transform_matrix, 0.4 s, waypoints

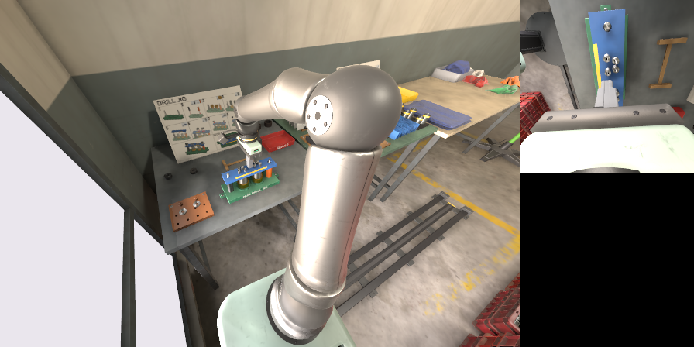R 484 -28 136, 0 0 -100, 99 12 0, 0. Base. Head -22 46. Camera 7 120 599, 64 -26 -72, -37 -93 0
matrix: -0.120 0.993 0.002 0.484 0.993 0.120 -0.001 -0.028 -0.002 0.002 -1.000 0.136; gripper: 0.000
base: 0.000 0.000 0.000
head: -0.381 0.803

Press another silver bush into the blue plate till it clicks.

matrix: -0.121 0.993 0.001 0.485 0.993 0.121 -0.002 -0.049 -0.002 0.001 -1.000 0.125
head: -0.379 0.803
